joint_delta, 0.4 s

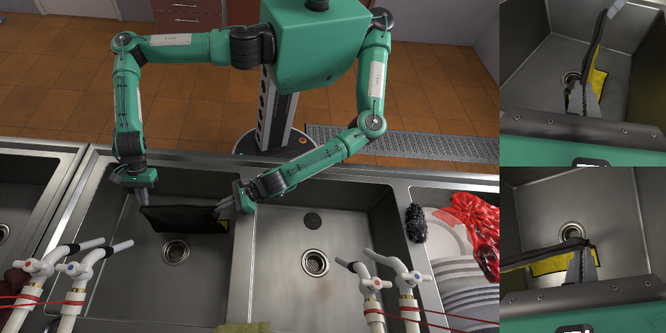R joints 101 114 -113 108 77 -52 21, 391 -695 257, 47 -10 -88, -37 -92 -9, 2. L joints 68 -22 -94 56 100 -25 140, 476 -462 251, -6 -87 -49, -99 12 -8, 3. Torso joints 541. Camera 875 -512 1089, -52 20 -83, 30 95 4

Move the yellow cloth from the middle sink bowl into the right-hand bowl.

R500500500500499500500498 L501501499502500500503537
